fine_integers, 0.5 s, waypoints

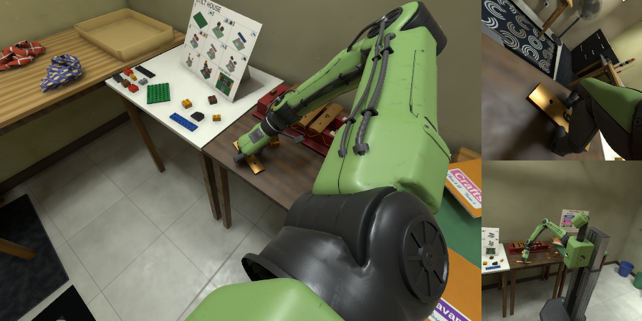R 405 -401 -4, 27 -8 -96, 27 96 -1, 20, tips 15 23 106, 17 71 106, 6 44 66, -10 41 58. Base. Head -46 53. Camera 101 -52 584, 42 -44 -80, -72 -70 0
40458,-40077,-369,3943,28332,-686,1994,1550,2255,10635,1693,7123,10613,614,4375,6565,-1006,4111,5779,0,0,0,-8009,9209

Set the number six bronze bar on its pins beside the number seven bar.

40527,-40386,5394,3926,28309,-492,494,1735,4046,9997,1985,5379,9906,614,4475,6329,-1005,4181,5626,7,0,1,-8009,9206
